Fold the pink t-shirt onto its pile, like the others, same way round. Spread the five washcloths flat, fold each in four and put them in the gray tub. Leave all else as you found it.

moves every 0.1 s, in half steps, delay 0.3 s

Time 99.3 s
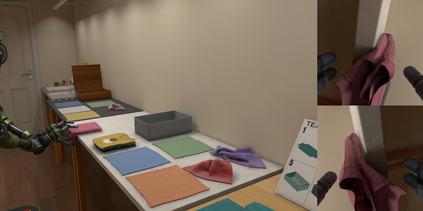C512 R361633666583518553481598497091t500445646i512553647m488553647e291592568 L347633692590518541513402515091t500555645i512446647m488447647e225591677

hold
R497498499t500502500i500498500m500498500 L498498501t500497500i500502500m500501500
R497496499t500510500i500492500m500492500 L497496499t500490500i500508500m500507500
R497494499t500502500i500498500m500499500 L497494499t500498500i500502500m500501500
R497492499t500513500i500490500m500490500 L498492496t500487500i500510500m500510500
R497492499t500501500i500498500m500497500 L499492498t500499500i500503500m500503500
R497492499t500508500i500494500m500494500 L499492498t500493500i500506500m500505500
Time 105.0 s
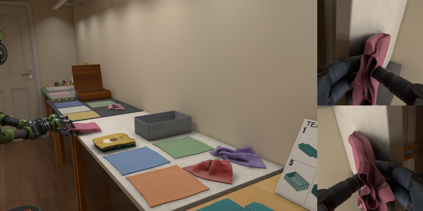C512 R360621666576543549458590485003t500492641i512512645m488512645e288589556 L346621691582544537535410527002t500508641i512488644m488490644e213589679

R504458503486500528500 L503458501484500529500
R504458503484500529500 L505458502484500529500
R504458503484498529500i500478490 L505458502486500528500
R504458503484498529500 L504458500486502528500m500519491
R503456501484500529500 L503458501484502529500
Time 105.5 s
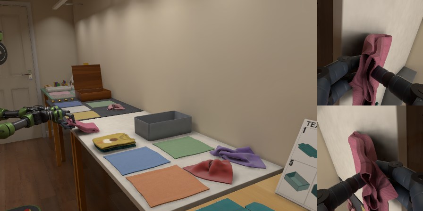C512 R361613666564564542440577476003t500493641i512513645m488512645e287589556 L347613691570564531553424537002t500508641i512488645m488489644e213589678

R501454502484500529500m500479490 L502454499482502530500
R501454502482500530500t500521488 L502454499483500532500
R501454502482498530500 L502454499483500532500t500478488
R501454502483498532500 L502454499483502532500
R500454500483500532500i500477489 L500452500483502532500
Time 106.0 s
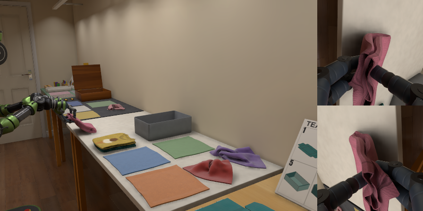C512 R361604667549581534425558468003t500493640i512513646m488513645e289591565 L348604691555581522567442545002t500507641i512487645m488489644e222591675

R500454500483500532500 L499452498483502532500i500522489
R500454500482500530500 L500452500483500532500m500520490
R501452502482500530500m500478489 L502454499483500532500
R501456502484500529500 L502456499484500529500
R500468500489500522500 L500468500488500520500
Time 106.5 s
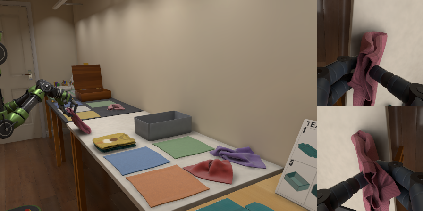C512 R361595667528593523415535462002t500494640i512513646m488513646e296592581 L348595691535593511579465551001t500506641i512487645m488489645e240592675

hold
R496492497
Lm500521490
hold
L499498498i500523489
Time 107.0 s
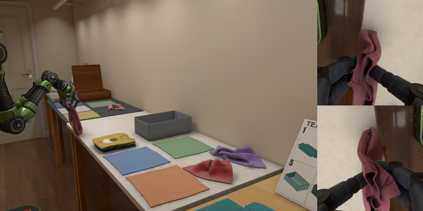C512 R361589667515598516411520460002t500494640i512513646m488513646e302591592 L348589691522598503582480553001t500506641i512486646m488488645e253591675

R500498500 L499496498
R500486500e501486502 L499486498e503486501
R497470499e500470500 L499468498e503470501
R497450499e502454504 L499450498e504454500
R497438499e504448507 L497438499e510448501
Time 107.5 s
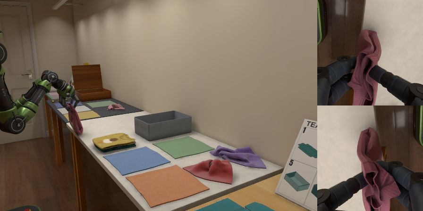C512 R361589667515598516411520460002t500494640i512513646m488513646e302591592 L348588691522598504582480553001t500506641i512486646m488488645e254591675

R499438498e504448507 L497438499e507448501
R499444498e502448504 L497444499e504448500
R499446498e501448502 L499448498e503448501
R497446499e501448502 L499446498e503448501
R497446499e501448502 L499448498e503448501
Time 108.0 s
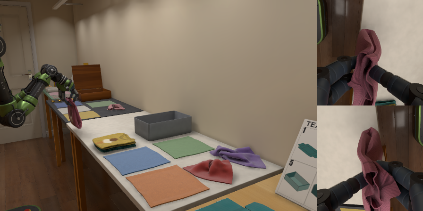C512 R361577667515598516411520460002t500494640i512513646m488513646e303580593 L348577691522598504582480553001t500506641i512486646m488488645e255581675

R497448499e500448500 L497448499e500448500
R499450498e499448498 L497452499e498448501
R499460498e496450493 L497460499e493448499
R499476498e496464493 L497474499e493464499
hold
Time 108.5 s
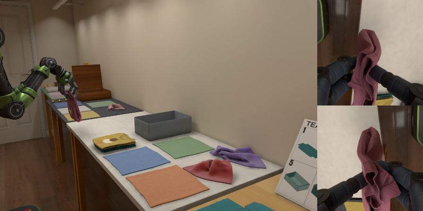C512 R361566667515598516411520460002t500494640i512513646m488513646e303569593 L348566691522598504582480553001t500506641i512486646m488488645e255569675

hold
hold
hold
R497496499 L499498498
B501498500
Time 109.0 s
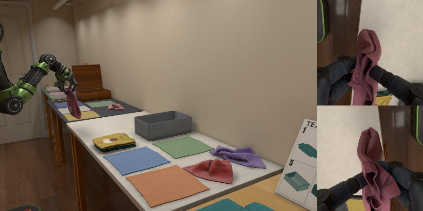C512 R361563667515598516411520460002t500494640i512513646m488513646e302565592 L348563691522598504582480553001t500506641i512486646m488488645e253565675

B502492500
B505483499
B508473499
B512464499
B514455499
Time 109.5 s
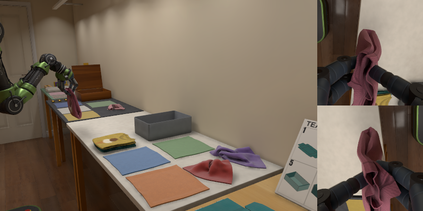C512 R363563665515598516411520460002t500494640i512513646m488513646e305565590 L350563689522597503582480553001t500506641i512486646m488488645e256565673

L503498496501500502500 B516448498
B518443498
B519440498
B520437498
B520435497
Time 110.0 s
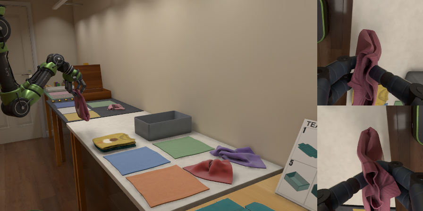C512 R383563646515598516410520460002t500494640i512513646m488513646e324565572 L370563671521598503583480552001t500506641i512486646m488488645e276565655

B520435497
B520436498
L498498496 B519439498
B517444498
B515451498
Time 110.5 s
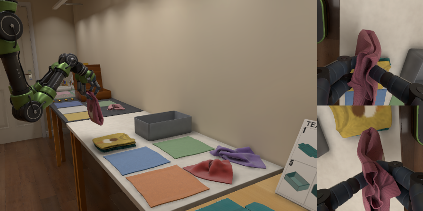C512 R410563620515598516410520461002t500494640i512513646m488513646e350565546 L397563645521598503583480552001t500506641i512486646m488488645e303565630

B513458499
B511466499
B508474499
B505484499
hold
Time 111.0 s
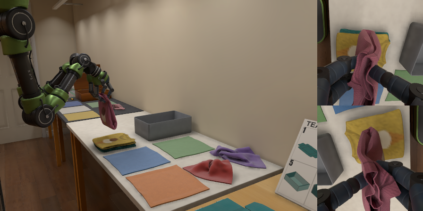C512 R430563601515598516410520462002t500494640i512513646m488513646e369565528 L417563625521598503584480551001t500506641i512486646m488488645e322565612

hold
hold
B500500500
hold
hold
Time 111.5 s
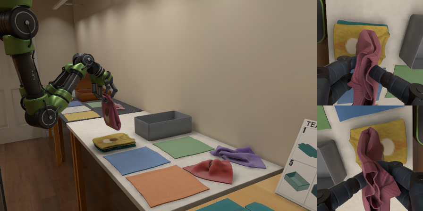C512 R432563598515598516410520462002t500494640i512513646m488513646e372565525 L420563623521598503584480551001t500506641i512486646m488488645e325565609

hold
hold
hold
R477506492499500503500 L477506492499500503500
R460514481497498504500 L460516481497498504500
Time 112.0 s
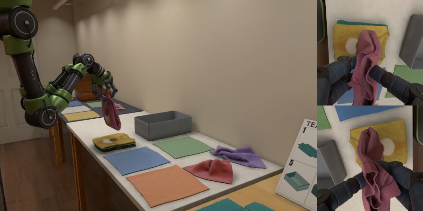C512 R433563598515598516410520462002t500494640i512513646m488513646e372565524 L420563622521598503584480551001t500506641i512486646m488488645e326565609

R447520474497498506500 L447522474497498506500
R444520472497496506500 L444522472497498506500
R444522472495496507500 L442522473497498506500
R446522472 L444524473497498506500
R456524478495498507500 L455526479497498506500
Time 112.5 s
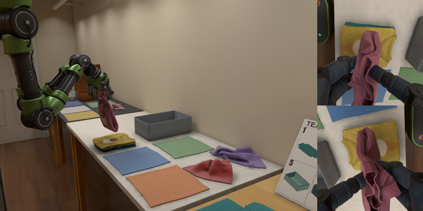C512 R425566594512598515410517460002t500494640i512513646m488513646e368566519 L413566619519598502584483552001t500506641i512486646m488488645e319566608

R468526483497500506500 L468528483495498507500
R475528488495500507500 L475528488495500507500
R480528488497500506500 L480528488495500507500
R480528488497500506500 L480526488497500506500t500479488
R480528488497500506500 L480528488497500506500
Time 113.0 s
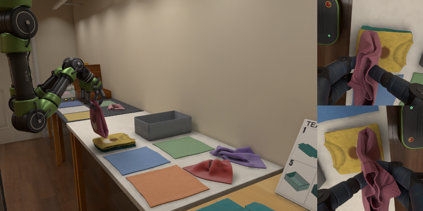C512 R417571590507599511410512459002t500495640i512513646m488513646e364566512 L404572615514599499584489554001t500506641i512486646m488488645e310566608

R478526489497500506500 L478528489497500506500
R481526490497500506500 L481526490497500506500
R487524493498500508500 L487522493497500506500
R495520498496500509500 L495518498497500506500
R500516500496500509500 L500516500496500509500
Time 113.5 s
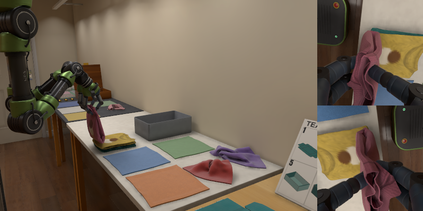C512 R412578588503600509409506458002t500495640i512514646m488513646e362566508 L400578612509600496584494554001t500505640i512486646m488488645e305566609

R503514501496500509500 L503516501496500509500
R503516501496500509500 L503516501496500509500
R505514502496500509500 L504514503495500507500m500522489
R513512507494500510500i500476488 L513512507494500510500
R525508512492500511500 L525508512493500513500
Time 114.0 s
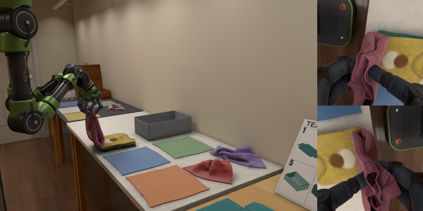C512 R412582588496600506409499458001t500495639i512514646m488513646e363566510 L400582612503600493584501554001t500505640i512486646m488488645e307566609

R533506519493500513500 L533506519493500513500i500524488
R536504519493500513500 L537504521493500513500
R537504518493500513500 L537504521493500513500
R535504518492500514500t500519490 L536502519493500513500
R535504518492500514500 L535504518492500514500
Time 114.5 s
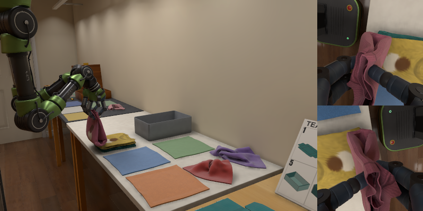C512 R417584591487599501410489459001t500495639i512514646m488513646e368566517 L405584615494599488584511553001t500505640i512486646m488488645e316566609

R535504518492500514500 L535504518492500514500
R533508519493500513500 L532508517493500513500
R532514517493500513500 L529512516493500513500
R529516516493500513500m500477488 L526516515493500513500
R526518515493500513500 L526518515493500513500
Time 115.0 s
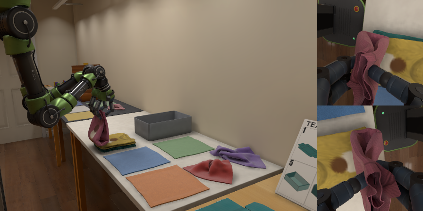C512 R425585595477597495411477460001t500496639i512514646m488514646e376564527 L412586619484597483582523552001t500505640i512486646m488488645e329564610

R526518515493500513500 L528518514493500513500
R526518515493500513500 L528518514493500513500
R528518514493500513500 L529518516493500513500
R528518514493500513500 L526518515493500513500
R528518514493500513500 L526518515493500513500
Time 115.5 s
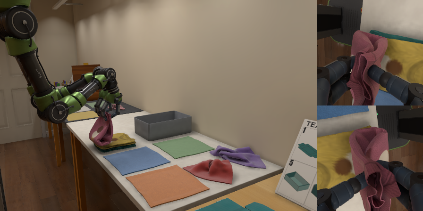C512 R431589598467594490414466461001t500496639i512514646m488514646e383561534 L418589622474594478579534551001t500505640i512486646m488488646e339562613

R526518513493500513500 L526518515493500513500
R526520513495502512500 L526520513495500512500
R523522513494502510500 L523522513494500510500
R522524511494500510500 L521524509496500509500
R519524510496500509500m500476488 L519524510496500509500
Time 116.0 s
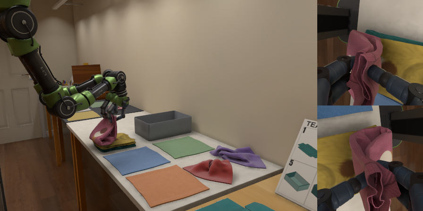C512 R437594601458590485418456463001t500496639i512514647m488514646e390558541 L424594626465590473575544549001t500504640i512486646m488488646e349558616

R519524510496500509500 L519524510496500509500
R519526510496500509500i500475487 L520524512494498510500
R522524511494500510500 L520524512494498510500
R522526511494500510500 L520524512494500510500
R520524512496500509500 L522524511496500509500
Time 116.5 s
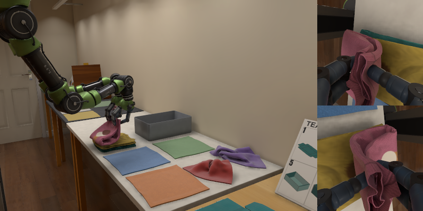C512 R442599604451585481422448465001t500496639i512514647m488514646e396554545 L429599628458585469572552547000t500504640i512485646m488488646e356554618

R518522508496500509500 L518524508495500507500
R512514505t500518490 L513516507
L504506503499500503500
hold
L497498499
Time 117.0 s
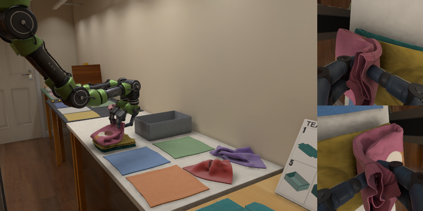C512 R446604606445581478426441467001t500496639i512514647m488514647e402549551 L434605630452581466568559545000t500504640i512485646m488488646e364549621

R497500499
hold
hold
hold
R499498498
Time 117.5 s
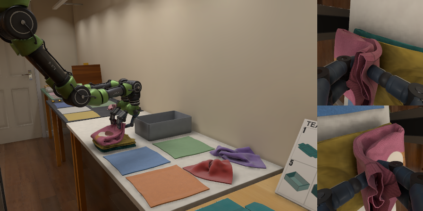C512 R446605606445581478426441467001t500496639i512514647m488514647e403548551 L433605631452581466567559545000t500504640i512485646m488488646e364549621

R499500498 L499500498
R504506500498500501500 L504506500498500501500
R510514501496500505500 L510512501497500504500
R514518504497500506500 L514516504496500505500
R515520503497502506500 L515518506497500506500
R515518503497502506500 L515518506497500506500i500525488
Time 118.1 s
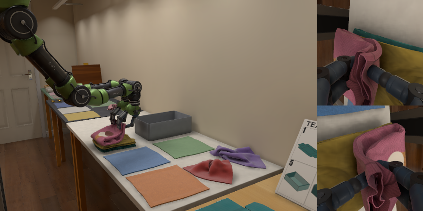C512 R447606606445581478426441468001t500497639i512514647m488514647e404547552 L434606631451580466567559544000t500504640i512485646m488488646e366548622

R514518504497500506500 L514518504497500506500
R514518504497500506500 L513518502496500505500
R513518502 L513518502496500505500
R510516501497500504500 L509518504497500504500
R507516501497500504500 L506516503497500504500
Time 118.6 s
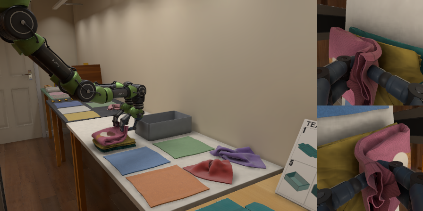C512 R450610607441577475430436470001t500497639i512514647m488514647e410541556 L438610632447577463564564543000t500504640i512485647m488488646e373541624

R505516502 L504516503499500503500
R506516503499500503500 L505516502499500503500
R505518502499500503500 L504516503499500503500
R503514501 L504512503
R499508498498500501500
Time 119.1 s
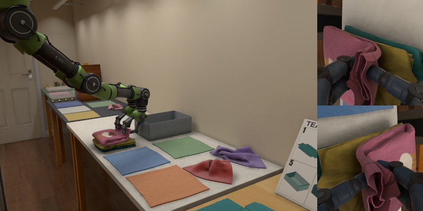C512 R453614608438574474432433471001t500497639i512514647m488514647e416533561 L440614633445574462562567541000t500504640i512485647m488488646e380533626

L497502499500500500500
hold
hold
hold
hold
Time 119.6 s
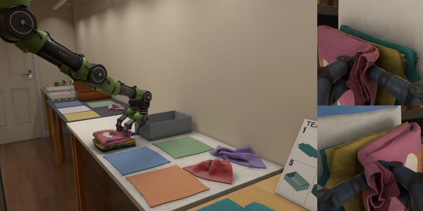C512 R454617609437573473433431472001t500497639i512514647m488514647e421524566 L441617633444573461561568540000t500504640i512485647m488488646e386526628

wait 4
R495496496
hold
Li500524488m500522489
R498496496501500497500 L497496499501500497500t500482490
R499496498503500496500t500516491i500476488m500477488 Lt500484491i500523489m500520490
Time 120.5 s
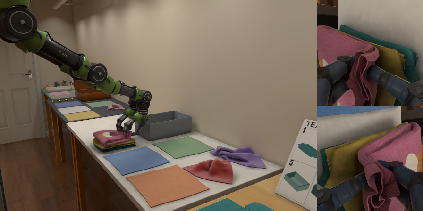C512 R454617609437573473433431472001t500497639i512514647m488514647e421524566 L441617633444573461561568540000t500504640i512485647m488488646e386526628

R499496498t500508498i500483493m500484493 L498496501503500496500t500492497i500516493m500514494
R499496498503500496500t500493504i500496498m500496498 L498496501503500496500t500507503i500504498m500501499
R501496497503500496500t500486506i500502500m500502500 L500496500503500496500t500514506i500498500m500496501
R501498497503500496500t500482505i500506499m500506500 L500496500503500496500t500518505i500494500m500492501
R502496499503500496500t500484504i500507500m500508501 L500496500503500496500t500516504i500492501m500491501
